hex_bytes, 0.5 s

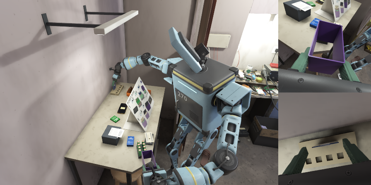R -272 879 1534, -31 95 6, 22 1 98, 82. L 54 830 526, -17 50 85, 98 1 18, 59. Base. Camera 973, 0 55 84, 100 1 0

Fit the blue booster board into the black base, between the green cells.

7C98028DD80080080041B8008008008008008008BA800800800
